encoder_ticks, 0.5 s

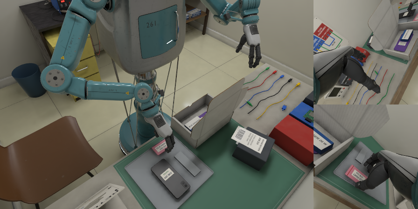R joints 35 49 -65 112 14 -65 68, 438 -220 54, 0 0 -100, 100 -1 0, 60, tips 15 10 125, 21 84 126, 4 84 126. L joints 17 44 -7 133 48 -90 15, 406 258 232, 0 0 -100, -93 38 0, 96, tips 15 12 123, 21 -106 124, 4 -106 125. Torso joints 386. Base. Camera 783 -514 749, -55 41 -73, 61 80 0
2444,2610,1308,3325,2203,1311,2825,60,15,10,125,21,84,126,4,84,126,2237,2548,1974,3563,2592,1023,2223,96,15,12,123,21,-106,124,4,-106,125,386,0,0,2048

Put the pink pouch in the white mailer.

2412,2579,1300,3257,2157,1359,2840,60,15,10,125,21,84,126,4,84,126,2237,2548,1974,3562,2592,1023,2223,96,15,12,123,21,-106,124,4,-106,125,386,0,0,2048
